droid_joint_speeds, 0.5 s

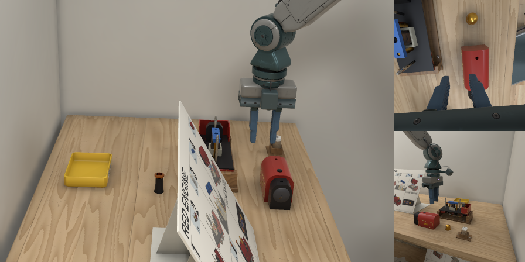R joints 38 30 -13 106 9 45 53, 391 -365 945, 0 0 -100, -95 32 0, 30. Torso joints 532. Camera 975 747 1499, -33 -85 -40, -94 34 5

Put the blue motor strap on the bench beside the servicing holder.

[0.10, 0.39, 0.00, -0.80, 0.04, 0.41, -0.02, 0.73, 0.000]
